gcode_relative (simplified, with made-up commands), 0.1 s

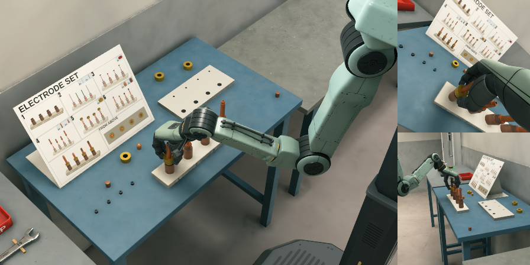R 519 241 88, 0 0 -100, 100 -6 0, 27, tips 16 32 148, 31 79 150, 8 77 150, -13 52 68. Base. Camera -242 1038 1402, 42 -53 -74, -78 -63 0

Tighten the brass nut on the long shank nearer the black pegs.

G91 G1 X0.0 Y0.0 Z0.0 A0.2 B-0.2 C-7.7 S12.6
M100 (thumb) -1.9 -5.9 1.2
M100 (index) 0.1 2.6 0.7
M100 (middle) 0.1 3.5 1.1
